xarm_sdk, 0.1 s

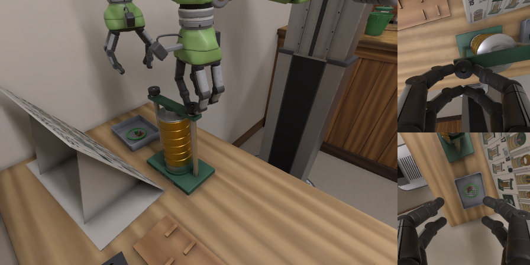R 580 -211 262, 0 0 -100, 97 -24 0, 60, tips 18 -38 147, 18 38 147, -18 38 147, -18 -38 147. L 567 49 239, 0 1 -100, -13 -99 -1, 24, tips 18 19 146, 18 -20 146, -18 -6 142, -18 6 142. Camera 830 355 464, -51 -61 -60, -75 66 -3
right.set_servo_cartesian([580.5, -211.1, 261.6, 179.8, 0.0, 76.3])
right.set_gripper_position(405)
right.move_thumb(18.5, -37.9, 146.9)
right.move_index(18.4, 38.1, 146.9)
right.move_middle(-18.4, 38.1, 146.8)
right.move_ring(-18.4, -37.7, 146.6)
left.set_servo_cartesian([566.6, 48.7, 239.2, -179.6, 0.0, -7.4])
left.set_gripper_position(159)
left.move_thumb(18.5, 19.2, 146.3)
left.move_index(18.4, -20.4, 146.4)
left.move_middle(-18.4, -6.3, 141.7)
left.move_ring(-18.4, 6.0, 141.7)

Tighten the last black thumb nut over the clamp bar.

right.set_servo_cartesian([580.8, -210.8, 261.4, 179.8, 0.0, 76.3])
right.set_gripper_position(409)
right.move_thumb(18.5, -38.1, 147.0)
right.move_index(18.4, 38.6, 146.9)
right.move_middle(-18.4, 37.7, 146.9)
right.move_ring(-18.4, -38.3, 146.6)
left.set_servo_cartesian([570.4, 57.3, 239.4, -179.6, 0.0, -36.8])
left.set_gripper_position(59)
left.move_thumb(18.5, 6.0, 141.5)
left.move_index(18.4, -1.4, 139.4)
left.move_middle(-18.4, -1.9, 139.4)
left.move_ring(-18.4, 1.3, 139.6)
